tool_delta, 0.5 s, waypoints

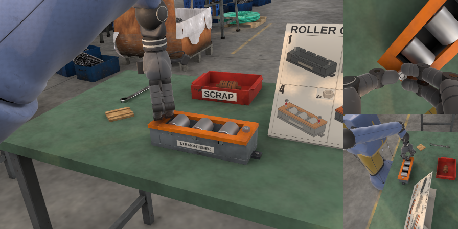R -59 384 832, 0 100 0, 16 0 -99, 3, tips 0 -15 158, 15 9 159, -15 13 161. Base. Camera 1306, -4 42 91, 100 8 0

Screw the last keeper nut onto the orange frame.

R503501501500500611497t500504498i500498498m500494497 B500500500
